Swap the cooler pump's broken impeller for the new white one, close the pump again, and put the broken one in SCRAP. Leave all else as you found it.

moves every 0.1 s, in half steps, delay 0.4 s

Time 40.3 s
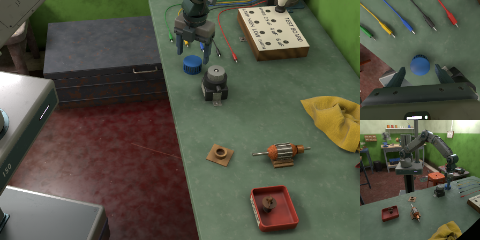C546 R517693498500600500587500451078e443596469

R498548499
R500518500
R498502499
hold
R500500500500500500467
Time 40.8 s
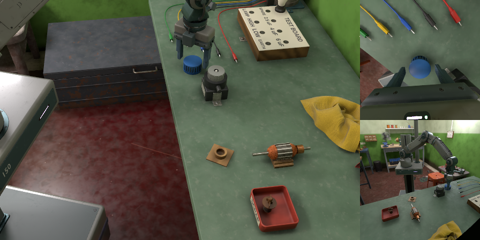C546 R517699498500600500587500450078e444599469

hold
hold
hold
hold
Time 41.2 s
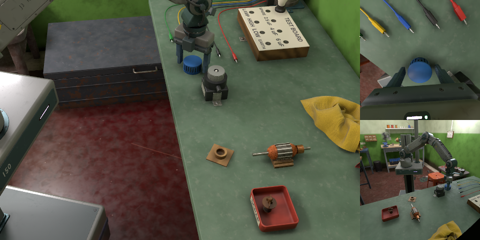C546 R517701498500600500587500450078e445600470

hold
R500472500
R500440497
R504406490
R510390479
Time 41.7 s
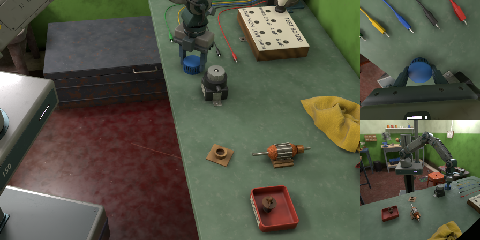C546 R517701498500600500587500450057e445600470

R526404451
R543432423
R554468401
R557492398
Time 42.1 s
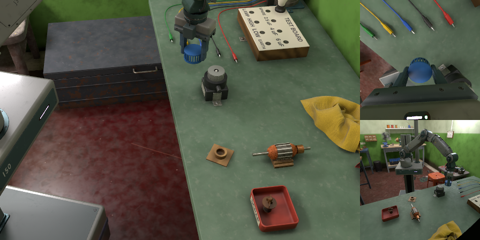C546 R517687497501600500587500450057e442594468

R544514419
R530522447
R514524475
R504522493
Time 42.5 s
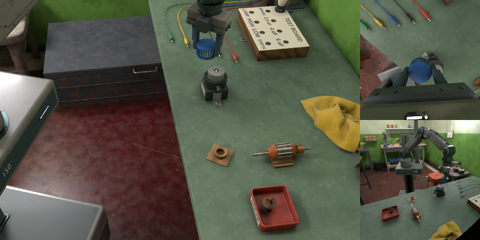C546 R526675480500600500587500450057e444589459

R498522499
R499522502
R500522500
R500518500
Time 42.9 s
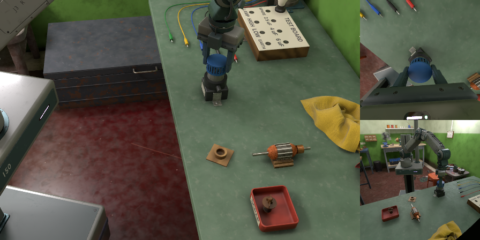C546 R532679470500600500587500450057e450592454

R500512500
hold
hold
R500508500
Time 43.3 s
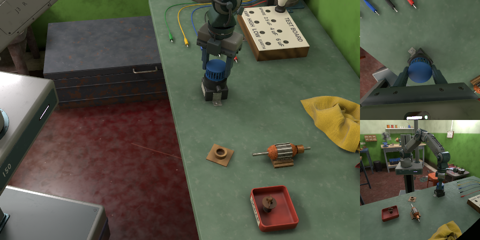C546 R532684470500600500587500450057e451594454

R500516500
R500524500
R500530500
hold
hold
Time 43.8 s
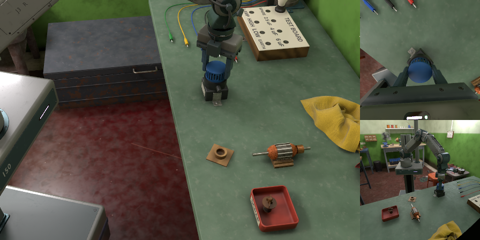C546 R532684470500600500587500450057e451594454

R498518499
R498508499
R498500499
R498496499
